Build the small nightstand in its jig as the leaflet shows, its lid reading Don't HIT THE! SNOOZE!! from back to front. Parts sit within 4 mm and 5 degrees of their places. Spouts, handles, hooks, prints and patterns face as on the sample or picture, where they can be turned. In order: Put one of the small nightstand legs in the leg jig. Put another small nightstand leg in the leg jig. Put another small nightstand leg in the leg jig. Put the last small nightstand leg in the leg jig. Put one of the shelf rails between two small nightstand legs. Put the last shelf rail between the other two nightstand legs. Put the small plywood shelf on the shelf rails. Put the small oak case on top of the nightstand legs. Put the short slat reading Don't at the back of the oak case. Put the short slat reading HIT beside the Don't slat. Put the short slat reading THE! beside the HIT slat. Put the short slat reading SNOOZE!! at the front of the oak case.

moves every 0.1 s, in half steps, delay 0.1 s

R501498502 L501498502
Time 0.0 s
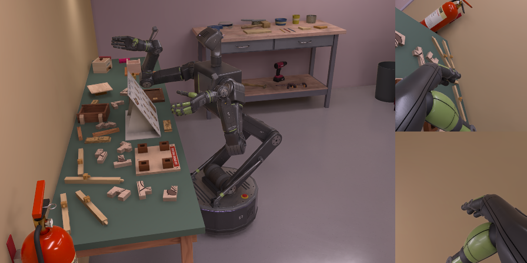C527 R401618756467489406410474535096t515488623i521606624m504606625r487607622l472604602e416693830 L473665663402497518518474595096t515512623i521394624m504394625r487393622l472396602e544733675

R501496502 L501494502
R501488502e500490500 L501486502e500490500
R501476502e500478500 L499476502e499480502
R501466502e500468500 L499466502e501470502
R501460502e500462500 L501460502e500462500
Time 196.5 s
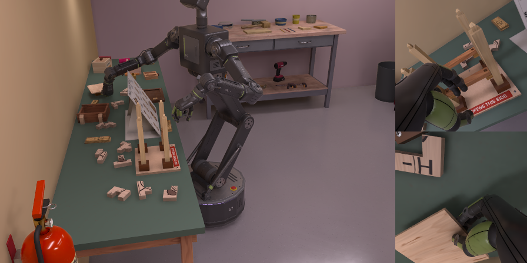C527 R335729875438533571522594475002t515537624i524554625m507554625r490540560l479540555e417673886 L480688660491599511598507519033t515477624i524429625m506429625r490460566l479461559e565670696

hold
Rr500501497l500501498
R502498501503500502500
R502496501507500507500
R503492499514500512500r499501499l500501499
R503488499518500517500
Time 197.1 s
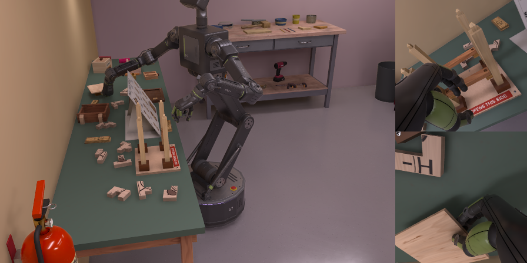C527 R335728875436526573518597481002t515537624i523554625m507554625r490541557l478541552e417674885 L480688660491599511598507519033t515477624i524429625m506429625r490460566l479461559e565670696

R503488499523500520500
R502486501526500522500m499491496r500502499l500500499
R502482501526500522500
R502478501525500524500
R503462499525500524500
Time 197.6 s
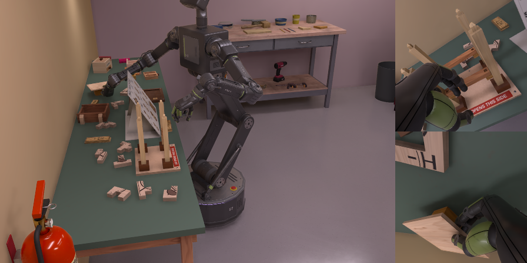C527 R335723875434496575498600504002t515536624i523553625m506553624r490543556l478542551e418677883 L480688660491599511598507519033t515477624i524429625m506429625r490460566l479461559e565670696

R501440498521498519500
R505418496514496512500
R512406489506492506500
R519402479498486503500t502524490i498491497
R523402472494482501500
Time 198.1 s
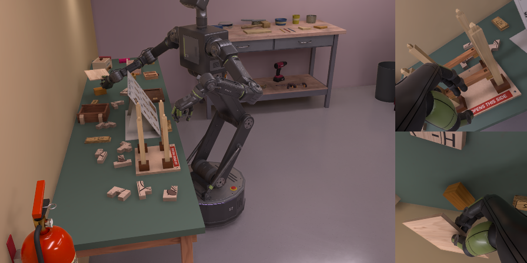C527 R337701872430482569487598512002t515536624i523553625m506553624r490543556l478542551e417670890 L480688660491599511598507519033t515477624i524429625m506429625r490460566l479461559e565670696

R527402470494480501500
R529406467496478499500
R529408467496476499500
R527408465494476501500
R527406465493478500500e501464520
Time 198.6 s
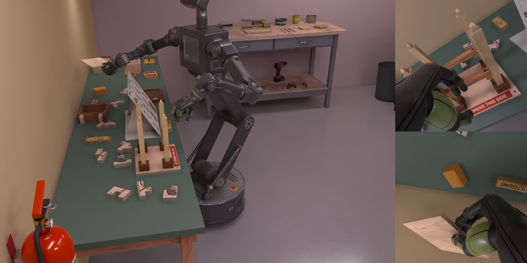C527 R344676862417486554485599504002t515536624i523553625m506553624r490543556l478542551e417657899 L480688660491599511598507519033t515477624i524429625m506429625r490460566l479461559e565670696

R529406467493478500500
R529406467494476501500
R529408467493476503500
R527412470493478503500
R525420473494482501500
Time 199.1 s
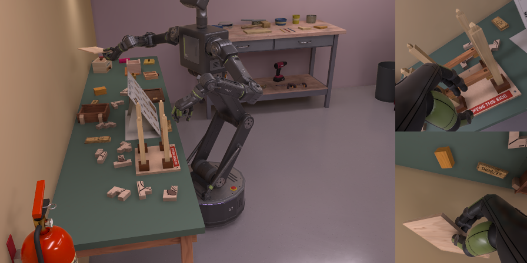C527 R351651852407488535485599494002t515536624i523553625m506553624r490543556l478542551e417647903 L480688660491599511598507519033t515477624i524429625m506429625r490460566l479461559e565670696

R520430477496484499500t501524490i498491496m499493497
R515446481497486501500
R509464489499492502500
R505482496499496502500
hold
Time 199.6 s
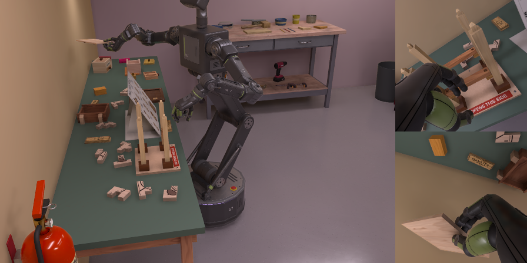C527 R355639847404489526486599490002t514536624i523553625m505553624r490543556l478542551e415645901 L480688660491599511598507519033t515477624i524429625m506429625r490460566l479461559e565670696

hold
hold
hold
R502500504
hold
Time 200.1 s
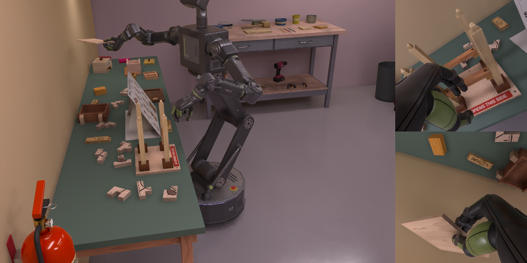C527 R355639847404489526486598489002t514536624i523553625m505553624r490543556l478542551e415645901 L480688660491599511598507519033t515477624i524429625m506429625r490460566l479461559e565670696

hold
hold
B500502501
B499507504
B497515509
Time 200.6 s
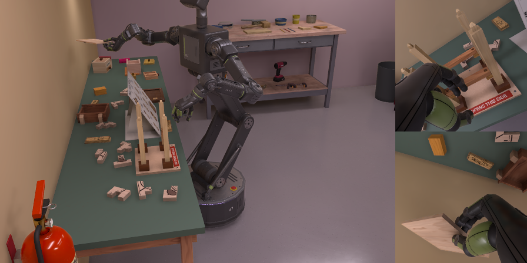C527 R355639846404489525486598489002t514536624i523553625m505553624r490543556l478542551e416645900 L481687660491599511598507520033t515477624i524429625m506429625r490460566l479461559e566670695

B496523513
B494531517
B493538521
B492544525
B491549528
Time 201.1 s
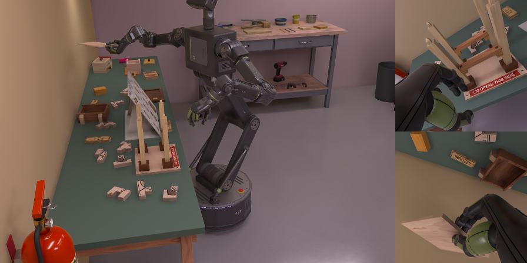C527 R366639822402489518487598488002t514536624i523553625m505553624r490543556l478542551e422645880 L505688645490599510596507527033t515477624i524429625m506429625r490460566l479461559e587670687

B489553530
B488557532
B488560534
B488561535
B487563536
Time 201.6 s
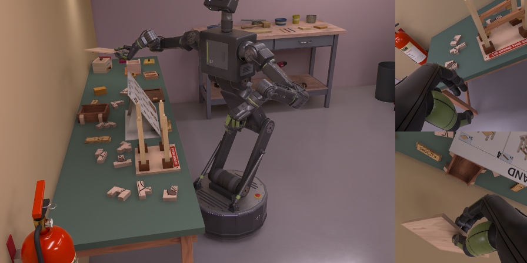C527 R386639786401489507488598487002t514536624i523553625m505553624r490543556l478542551e434645854 L543688626489599509593507537033t515477624i524429625m506429625r490460566l479461559e616670677

B487562536
B488561535
B489558533
B489554530
B490551529
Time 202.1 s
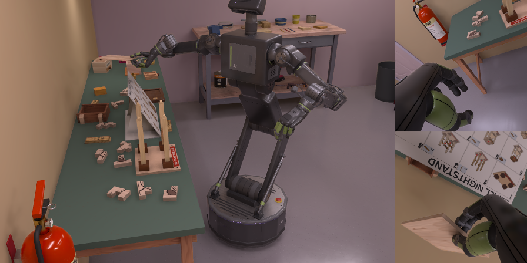C527 R415639746401489494490598486002t514536624i523553625m505553624r490543556l478542551e453645820 L592688608488599508587507549033t515477624i524429625m506429625r490460566l479461559e658670669

B491546526
B492540523
Rt501525489m500494497 B494533519
B496525514
B497517510
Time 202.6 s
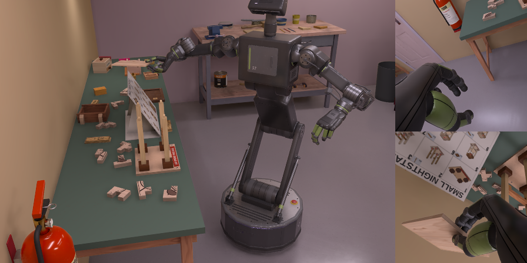C527 R437638722402489485491598485002t514537624i523553625m506554624r490543556l478542551e470645798 L626688600487599507582507557033t515477624i524429625m506429625r490460566l479461559e688670667

B498510506
hold
hold
hold
hold
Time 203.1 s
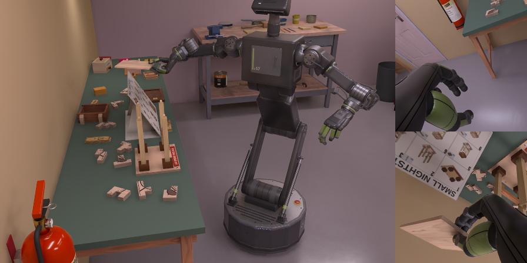C527 R440639719402489484492598485002t513537624i523553625m506554625r490543556l478542551e473645793 L630688599487599506581507558033t515477624i524429625m506429625r490460566l479461559e694670666

hold
hold
hold
hold
hold
R506502484497498499500
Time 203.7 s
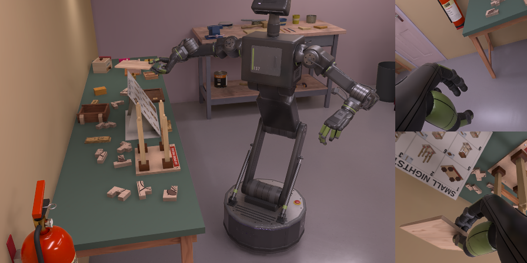C527 R440639718402489484492598485002t513537624i523553625m506554625r490543556l478542551e473645793 L631688599487599507581507558033t515477624i524429625m506429625r490460566l479461559e694670666

R514506463494496502500
R520510442491492501500t503524490i499492497m500492497
R524514430491490501500
R528516421489490502500
R531516414487490501500
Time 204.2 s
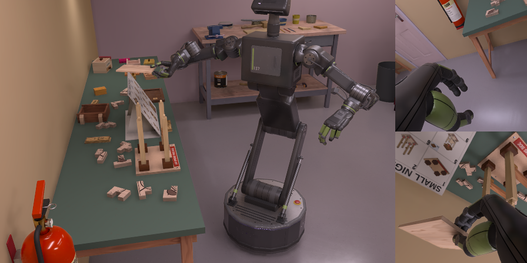C527 R444641706403488480493597479002t513537624i524553625m507555625r490543556l478542551e472654781 L631688599487599507581507558033t515477624i524429625m506429625r490460566l479461559e694670666

R533516410487488501500t503524490m499490496
R533514410488488503500
R534508412486488504500
R536502411487486506500
R537498413488486508500
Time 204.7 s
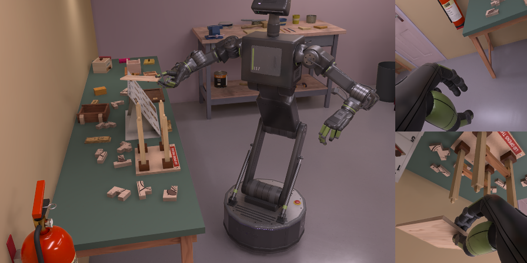C527 R453645681406483472493594466001t514538624i524553625m507555625r490543556l478542551e475663759 L631688599487599507581507558033t515477624i524429625m506429625r490460566l479461559e694670666

R539496416488488510500
R535506425489490509500t504524490m498490495
R530518438491490508500
R516532466
R505538492
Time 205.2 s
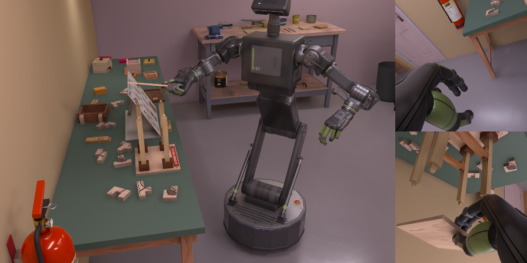C527 R463647658411473464490589456002t514538624i524553625m506555625r490543556l478542551e480667744 L631688599487599507581507558033t515477624i524429625m506429625r490460566l479461559e694670667

R499524506
R499506506
R499500503500498500500
hold
hold
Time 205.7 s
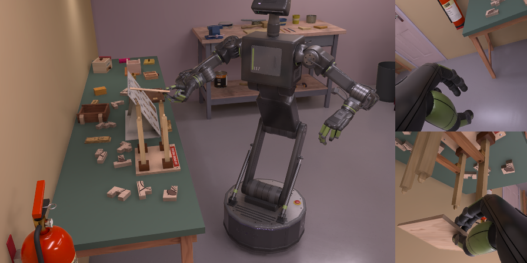C527 R464652657411472463491589456002t514538624i524553625m506555625r490543556l478542551e481670745 L631688599487599507581507558033t515477624i524429625m506429625r490460566l479461559e694670667

hold
hold
R499496506
hold
R498496504
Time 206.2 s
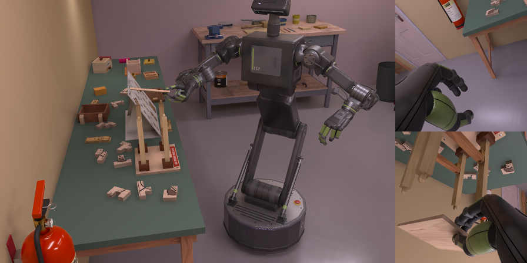C527 R463652657411473463491589456002t514538624i524553625m506555625r490543556l478542551e481670745 L631688599487599507581507558033t515477624i524429625m506429625r490460566l479461559e694670667

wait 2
Rt505524489
R498502504499498498500
R499510506500496493500
R497520507501494487500
R495528508502490485500
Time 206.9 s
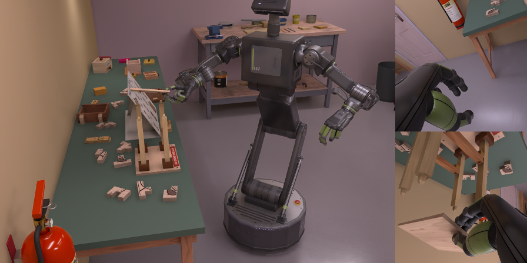C527 R463653657411475462494589456001t515538624i524554625m506555625r490543556l478542551e481670746 L631688599487599507581507558033t515477624i524429625m506429625r490460566l479461559e694670667

R494540509502488485500
R494554506501492487500
R496556505500496493500
R499546503
R499530503
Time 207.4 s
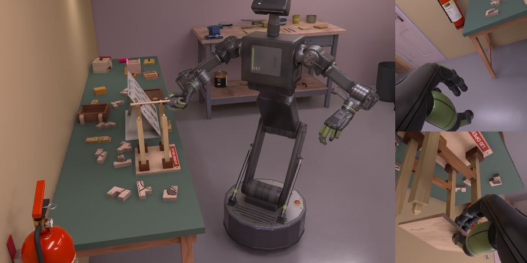C527 R462666658412486455508590457001t515538624i524554625m506555625r490543556l478542551e481673754 L631688599487599507581507558033t515477624i524429625m506429625r490460566l479461559e694670667

R499512503
hold
hold
R499514510503500501500t504523490i497490496
R500532514506502501500
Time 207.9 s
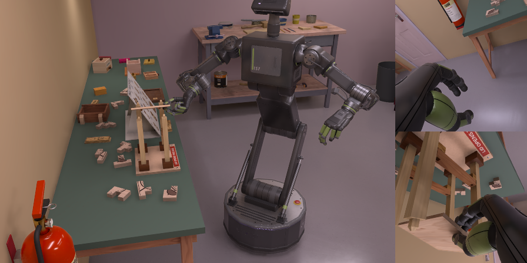C527 R462670658412486455508590457001t515538624i524554625m506555625r490543556l478542551e481674755 L631688599487599507581507558033t515477624i524429625m506429625r490460566l479461559e694670667

R501548516506502501500
R502558515504502500500
R504566510
R503564505503500501500
R504556502511500502500
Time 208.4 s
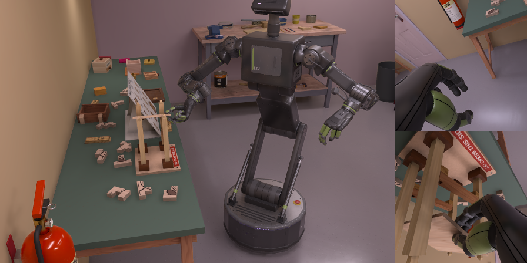C527 R463686661411488455507592461002t515538624i524554625m506555625r490543556l478542551e484679760 L631688599487599507581507558033t515477624i524429625m506429625r490460566l479461559e694670667

R504546502519500504500
R502530503521500503500
R501518502518500503500
R501508502511500502500
hold
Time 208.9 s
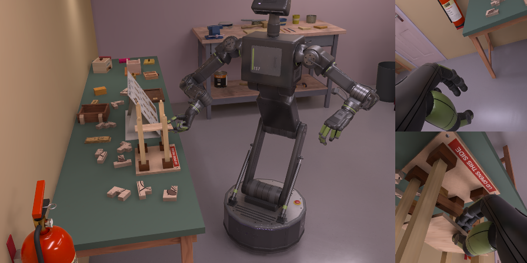C527 R463696661412493454505597476002t515538624i524554625m506555625r490543556l478542551e486680757 L631688599487599507581507558033t515477624i524429625m506429625r490460566l479461559e694670667

hold
hold
R499502503513502499500
R500508504526504500500
R501512502530504502500
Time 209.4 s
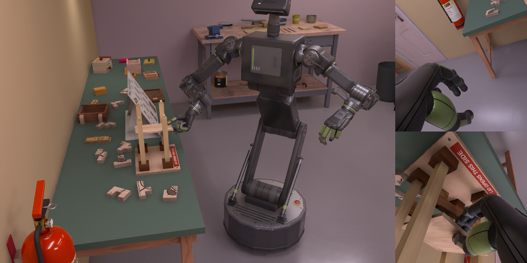C527 R463697661411495454504598481002t515538624i524554625m506555625r490543556l478542551e486680756 L631688599487599507581507558033t515477624i524429625m506429625r490460566l479461559e694670667

R501512502528502499500
R498508501523500488500
R494504502518500477500
R492500503515500471500
R492500503515502467500
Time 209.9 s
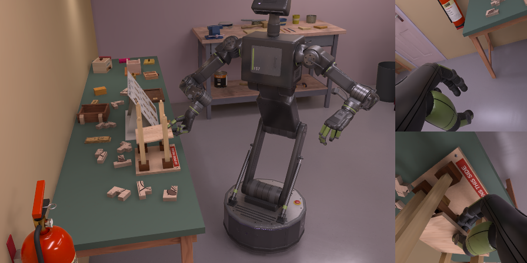C527 R463701661411513456512599505002t515538624i524554625m506554625r490543556l478542551e486678749 L631688599487599507581507558033t515477624i524429625m506429625r490460566l479461559e694670667

R493498500515502467500
R496498500515500467500
R496500500515500467500t503522490i497488495m500489494e503492475
R496504500514500470500
R497510502510500479500
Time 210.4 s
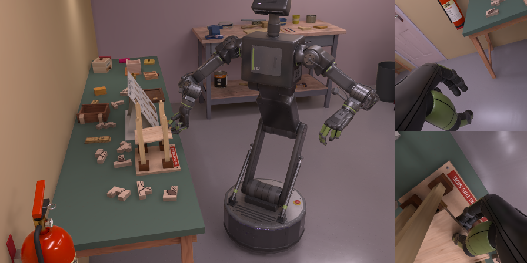C527 R462701661421548461543588520002t515538623i523555626m507555626r490543556l478542551e485674742 L631688599487599507581507558033t515477624i524429625m506429625r490460566l479461559e694670667

R499516503507500488500t503522491i498489496
R499520503505500492500
R499522503
hold
hold
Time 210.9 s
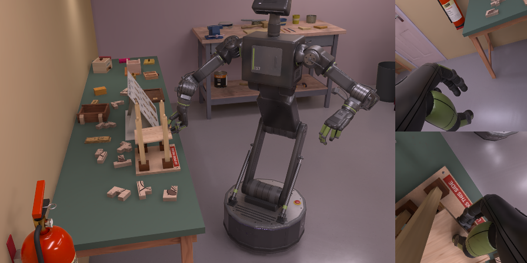C527 R462702661425554462549584522002t514536623i523553625m507554625r490543556l478542551e485673741 L631688599487599507581507558033t515477624i524429625m506429625r490460566l479461559e694670666

R499508503502500503500
R499498503498500508500
R495496503499500506500t503523491i498489495
R495500503
R495504503502502496500t503521492i498486494m498488494
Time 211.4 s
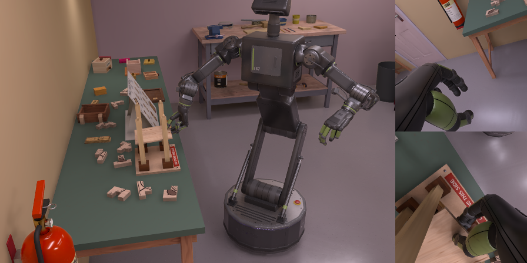C527 R462701660423550461545587521002t515538623i523555626m507555625r490543556l478542551e485674742 L631688599487599507581507558033t515477624i524429625m506429625r490460566l479461559e694670666

R498506504503502493500
R498506504505500492500i498488495
R495506503506500491500
R498514504
R502522506
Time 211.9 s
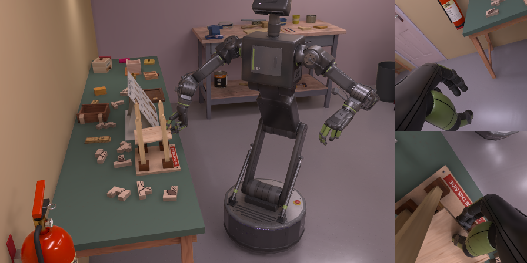C527 R462702660425554462549584522002t515537624i524554625m507554626r490543556l478542551e485673741 L631688599487599507581507558033t515477624i524429625m506429625r490460566l479461559e694670666

R502522506
hold
Rt503524491m498491495
R495518503504500495500
hold
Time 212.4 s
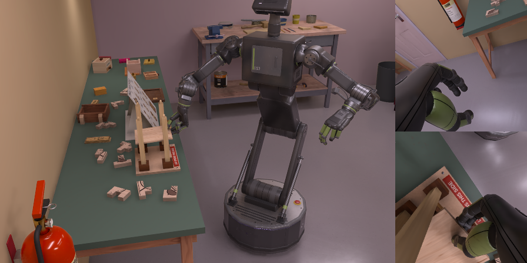C527 R463702660424553462549585522002t515535624i524552625m506553625r490543556l478542551e485674741 L631688599487599507581507558033t515477624i524429625m506429625r490460566l479461559e694670666

hold
R498504504m500490494
hold
R498500504t501513496i498494498m500495497
R499490503498500501500t500499500i500499500m499500500
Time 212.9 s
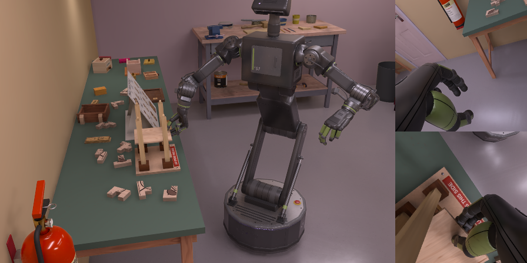C527 R462704661425555463550584523004t515535624i524554625m505554626r490543556l478542551e485674741 L631688599487599507581507558033t515477624i524429625m506429625r490460566l479461559e694670666

R499486503t500498500i500502500m500502500
R499490503t500496500i500503500m500504500
Rt500492500i501511500m500510499r500499502l500499501
Ri500510499m501509499r500497504l501497503
Rt500498500i499506499r500499505l501498505
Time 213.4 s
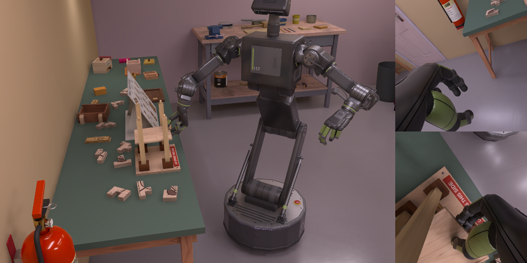C527 R462702661425554462549584522014t514531624i525560626m505560626r490543556l478541551e485673741 L631688599487599507581507558033t515477624i524429625m506429625r490460566l479461559e694670667

Ri499501500r500499503
Rm501500500r500501504l500500502
R501498502l500500502
Rm500499500r500500503
Ri500499500l501500502
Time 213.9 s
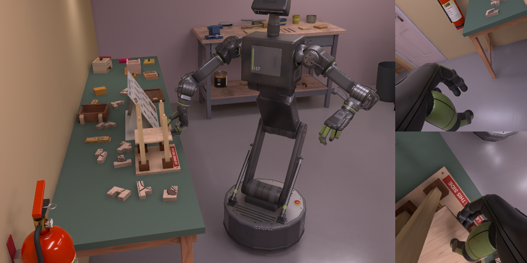C527 R463702660425554462550584522022t514528624i524565625m506566625r490542563l478539556e485673741 L631688599487599507581507558033t515477624i524429625m506429625r490460566l479461559e694670667

Rr500500502
Rr500499501l500500502
R502498503r500499501
R516496511r500499501l500500501
R532492517
R545480526
R553470528
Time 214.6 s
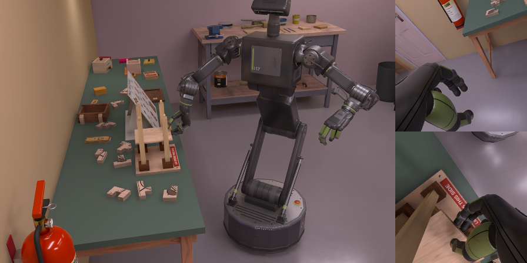C527 R466702662425554462549584522021t514528624i524565625m506565625r490540566l478539559e485674742 L631688599487599507581507558033t515477624i524429625m506429625r490460566l479461559e694670667

R549456525
R541446519e487476491
R529448515e477462491
R519460511e480464491
R510478508e490480495
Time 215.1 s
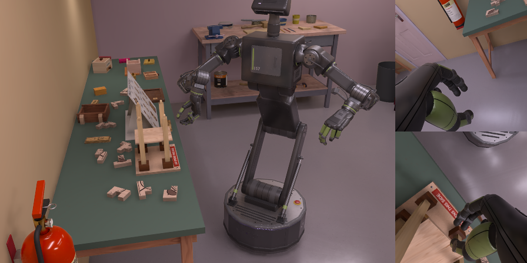C527 R478690667425554462549584522021t514528624i524565625m506565625r490540566l479539559e483671742 L631688599487599507581507558033t515477624i524429625m506429625r490460566l479461559e694670667

hold
R499498503
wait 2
Rt500496501i500506501m500502500r500500501
Rt500484503i499519503m500513503r500498512l501499504
Rt500470501i498532501m499527502r498512541l501501526
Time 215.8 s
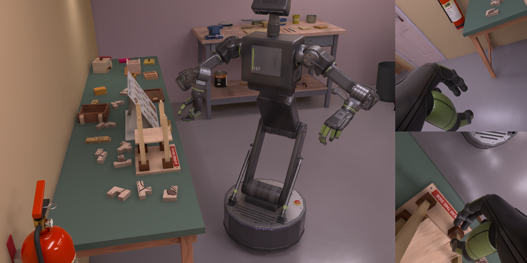C527 R480687668425554462549584522026t514526625i524568626m506566625r490540567l479539560e481668742 L631688599487599507581507558033t515477624i524429625m506429625r490460566l479461559e694670667

Rt501467498i497531498m498531501r497539553l497524546
Rt501475496i498521496m498522499r497564538l492559538
Rm499516497r500547515l492561515
Rr501524500l496535497
Rm500505499r500512498l500512495
